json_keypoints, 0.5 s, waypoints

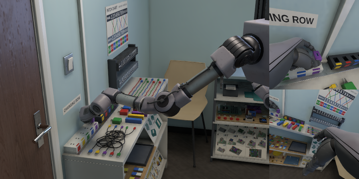R 498 -127 153, 8 40 -91, 86 44 26, 96, tips 15 -12 123, 26 105 124, 5 106 125, -16 106 122, -40 102 103. L 626 599 83, 48 -49 -73, -70 -72 3, 9, tips 22 -38 125, 24 -89 126, 5 -34 76, -11 -33 67, -26 -32 61. Base. Camera -812 1231 785, 80 -50 -34, -54 -84 -3
{"right": {"points": [488.9, -174.9, 263.0, 448.2, -152.9, 138.0, 547.7, -101.7, 168.5], "thumb": [15.0, -12.1, 123.1], "index": [25.9, 105.5, 124.4], "middle": [5.0, 106.4, 125.3], "ring": [-16.1, 106.2, 121.7], "little": [-39.7, 102.0, 103.2]}, "left": {"points": [568.8, 657.7, 170.5, 615.9, 588.4, 83.4, 635.9, 608.9, 82.6], "thumb": [22.3, -38.0, 125.0], "index": [24.3, -88.9, 125.7], "middle": [5.0, -34.3, 76.5], "ring": [-10.6, -32.7, 67.2], "little": [-25.9, -32.3, 61.0]}, "base": [0.0, 0.0, 0.000]}

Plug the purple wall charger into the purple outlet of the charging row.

{"right": {"points": [488.6, -175.4, 263.0, 447.9, -153.4, 138.0, 547.4, -102.1, 168.4], "thumb": [15.0, -12.0, 123.1], "index": [25.9, 105.4, 124.4], "ring": [-16.1, 106.2, 121.8]}, "left": {"points": [568.6, 656.3, 165.7, 618.5, 590.1, 78.4, 632.4, 604.4, 77.8], "thumb": [23.5, -60.2, 116.0], "index": [22.4, -64.9, 123.6], "middle": [5.0, -34.4, 76.6], "ring": [-10.2, -32.6, 67.5], "little": [-26.1, -31.9, 61.8]}, "base": [0.1, 0.1, 0.000]}
